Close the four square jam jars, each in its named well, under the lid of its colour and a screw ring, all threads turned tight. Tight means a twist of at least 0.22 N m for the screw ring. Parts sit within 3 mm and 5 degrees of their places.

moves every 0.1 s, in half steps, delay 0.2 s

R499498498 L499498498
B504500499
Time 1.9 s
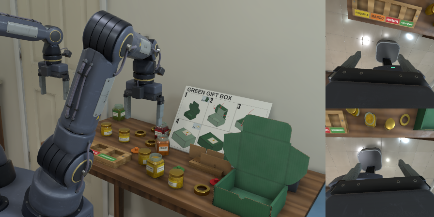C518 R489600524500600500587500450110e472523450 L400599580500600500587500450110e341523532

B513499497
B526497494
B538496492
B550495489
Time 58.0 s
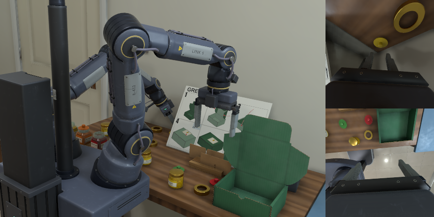C518 R545600508500600500581500442110e480525467 L522656671553585509483500599036e451564614

L497502500
L497510500
L497524500
L497536500
L497538500
L496530498
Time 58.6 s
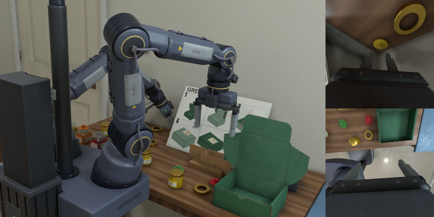C518 R545600508500600500581500442110e480525467 L522659671553585509483500599036e451565615

L497516500500500500500
L499506498
hold
hold
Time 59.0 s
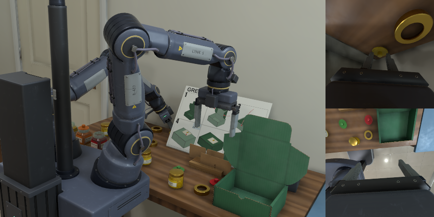C518 R545600508500600500581500442110e480525467 L522666671553585509483500599036e451569617

L497498500500500500472
hold
hold
hold
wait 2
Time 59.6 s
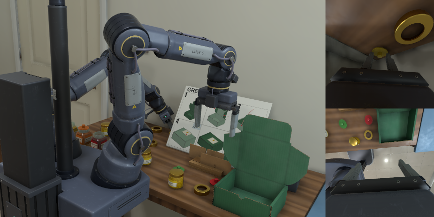C518 R545600508500600500581500442110e480525467 L522666671552585509483500599032e451569617

hold
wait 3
L499482498
L495462497
L474438491
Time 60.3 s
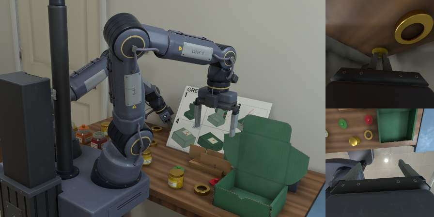C518 R545600508500600500581500442110e480525467 L522666672552585509483500599014e451569617

L446426483
L419430477
L404448472
L396464468
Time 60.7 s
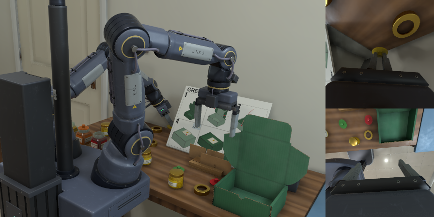C518 R545600508500600500581500442110e480525467 L516655670553585509483500599014e447559614

L392472467
L390480468
L387482468
L390484468
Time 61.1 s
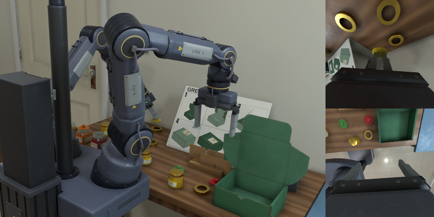C518 R545600508500600500581500442110e480525467 L496646664553585510483500599014e431543611

L393484468
L389484467
L390484468
L392484470
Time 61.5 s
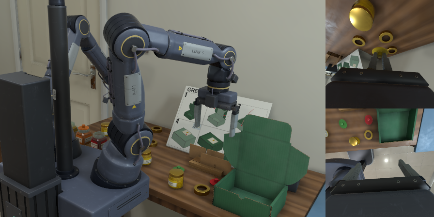C518 R545600508500600500581500442110e480525467 L473643657553585510483500599014e413534608

L392484467
L392484467
L389484467
L390484468
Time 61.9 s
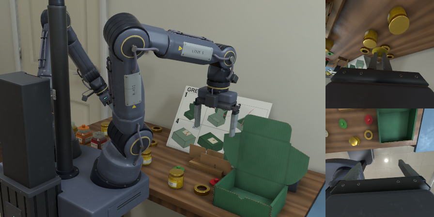C518 R545600508500600500581500442110e480525467 L450639650553585509483500599014e396528601

L390484468
L390486468
L390490468
L390496468
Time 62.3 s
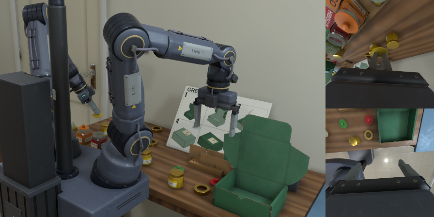C518 R545600508500600500581500442110e480525467 L427636643553584510483500599014e383525591

L401502472
L426512479
L454518487
L479514494
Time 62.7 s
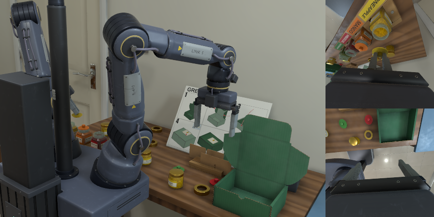C518 R545600508500600500581500442110e480525467 L405635637553584509483500599014e377523583

hold
hold
hold
L497508500
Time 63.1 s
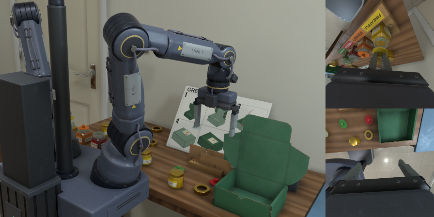C518 R545600508500600500581500442110e480525467 L399637635552585509483500599014e377524585

L497516500
L497522500
L499524498
L499522498
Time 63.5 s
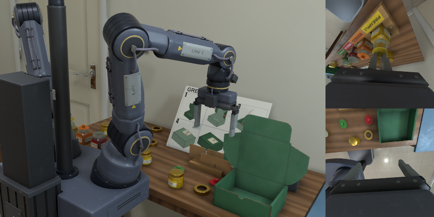C518 R545600508500600500581500442110e480525467 L399640635552585509483500599014e378524587

L500518500
hold
hold
hold
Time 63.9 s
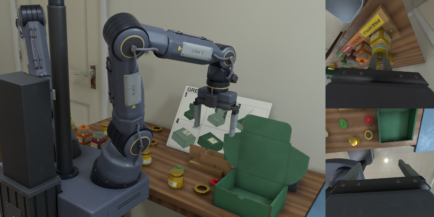C518 R545600508500600500581500442110e480525467 L399644635552585509483500599014e379526593

hold
hold
L500500497
hold
hold
hold
L502500499500500500516
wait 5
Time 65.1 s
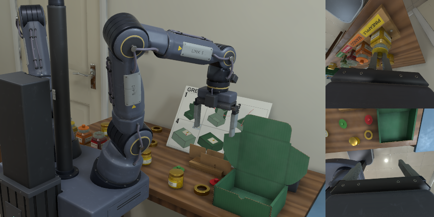C518 R545600508500600500581500442110e480525467 L399644635552585509483500599014e379526593

hold
hold
L500484500
L507468502501500502540
L537468513499500508540
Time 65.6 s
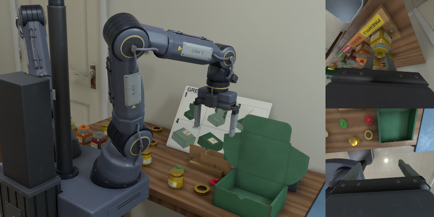C518 R545600508500600500581500442110e480525467 L399644635552585509483500599030e379526593

L572478525496500514540
L591492532496500517539
L597500535499500517500
L598508534499500517500e564504537
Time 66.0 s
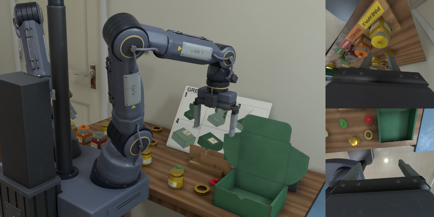C518 R545600508500600500581500442110e480525467 L407639638548588508483500599052e379524587

L597510535497500518500
L600512536497500518500
L598512534499498517500
L597512532499498517500
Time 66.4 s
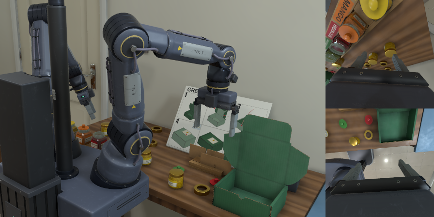C518 R545600508500600500581500442110e480525467 L428640646536593506484500599076e392525594

L597512532497500518500
L598514534497500518500
L595518534497500515500
L593524534497500515500
